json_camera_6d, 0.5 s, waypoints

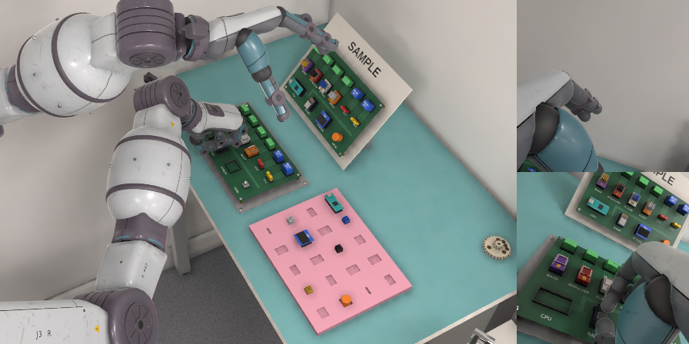R -82 -52 1524, -1 60 80, 93 -29 22, 1, tips 24 43 133, 27 73 135, 9 55 79. L 70 -147 1063, 70 63 34, -51 77 -38, 119, tips 21 14 152, 30 -130 154, 6 -130 154. Base. Camera 1988, 0 -64 -77
{"right": {"position": [-0.082, -0.052, 1.524], "rotation": [-0.365, -0.748, 0.555, 0.931, -0.289, 0.222], "gripper": 0.001, "thumb": [0.024, 0.043, 0.133], "index": [0.027, 0.073, 0.135], "middle": [0.009, 0.055, 0.079]}, "left": {"position": [0.070, -0.147, 1.063], "rotation": [0.499, -0.091, -0.862, -0.508, 0.774, -0.377], "gripper": 0.119, "thumb": [0.021, 0.014, 0.152], "index": [0.030, -0.130, 0.154], "middle": [0.006, -0.130, 0.154]}, "base": [0.000, 0.000, 0.000]}

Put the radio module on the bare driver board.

{"right": {"position": [-0.082, -0.052, 1.524], "rotation": [-0.364, -0.748, 0.555, 0.931, -0.288, 0.222], "gripper": 0.000, "thumb": [0.024, 0.043, 0.133], "index": [0.027, 0.072, 0.135], "middle": [0.009, 0.055, 0.078]}, "left": {"position": [0.070, -0.148, 1.061], "rotation": [0.498, -0.090, -0.863, -0.509, 0.775, -0.374], "gripper": 0.119, "thumb": [0.021, 0.013, 0.152], "index": [0.030, -0.130, 0.154], "middle": [0.006, -0.130, 0.154]}, "base": [0.000, 0.000, 0.000]}
